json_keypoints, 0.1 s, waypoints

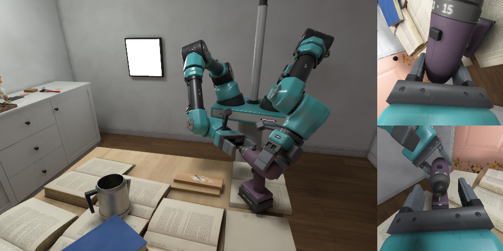R 795 105 201, 66 75 1, 74 -65 18, 73. L 875 196 201, 48 -42 -77, -58 50 -64, 57. Camera 1442 226 572, -82 -40 -40, -43 90 -2
{"right": {"points": [716.6, 14.4, 200.2, 761.0, 134.9, 193.0, 829.7, 74.9, 209.3]}, "left": {"points": [817.3, 246.1, 293.1, 852.8, 215.3, 176.2, 897.5, 176.9, 225.0]}}

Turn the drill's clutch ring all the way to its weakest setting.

{"right": {"points": [727.1, 26.5, 200.6, 770.7, 147.1, 193.3, 839.3, 88.4, 209.0]}, "left": {"points": [816.7, 245.5, 293.1, 855.3, 212.4, 179.5, 894.5, 179.9, 221.4]}}
